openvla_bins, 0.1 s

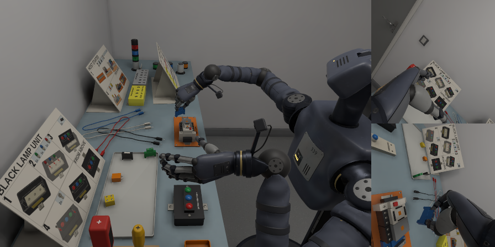R -23 -74 1207, -32 54 77, -79 29 -54, 13, tips 15 27 124, 16 65 124, 6 45 63, -10 43 56, -22 41 51. L -8 64 650, -67 -28 69, 74 -37 57, 96, tips 15 12 123, 21 -106 124, 4 -106 125, -13 -107 122, -28 -104 102. Base. Camera 753, 5 -84 -54

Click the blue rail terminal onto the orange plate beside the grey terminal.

133 118 139 128 140 136 0 128 128 128 128 128 128 128 128 128 128 128 128 128 128 128 128 128 128 128 128 128 255 128 128 128 128 128 128 128 128 128 128 128 128 128 128 128 128 128 128
